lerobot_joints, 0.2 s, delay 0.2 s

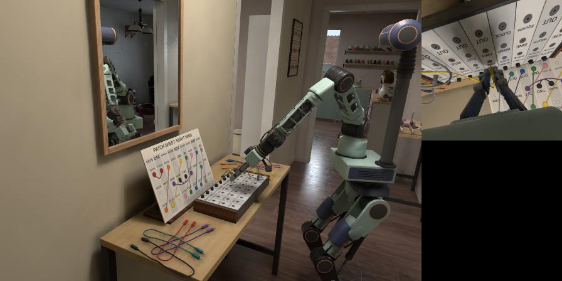R joints -52 44 -27 104 -49 18 102, 614 187 903, 59 -23 -77, 37 93 0, 11. Torso joints 360. Base. Camera 622 1502 1450, 8 -96 -28, -99 -9 3
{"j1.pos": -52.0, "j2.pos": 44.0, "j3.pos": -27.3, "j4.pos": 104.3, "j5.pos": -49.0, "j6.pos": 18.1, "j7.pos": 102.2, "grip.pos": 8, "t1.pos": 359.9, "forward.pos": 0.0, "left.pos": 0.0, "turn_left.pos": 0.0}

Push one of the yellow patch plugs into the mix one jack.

{"j1.pos": -53.4, "j2.pos": 46.0, "j3.pos": -29.3, "j4.pos": 104.6, "j5.pos": -49.6, "j6.pos": 15.8, "j7.pos": 104.6, "grip.pos": 0, "t1.pos": 359.9, "forward.pos": -0.1, "left.pos": 0.2, "turn_left.pos": 0.0}
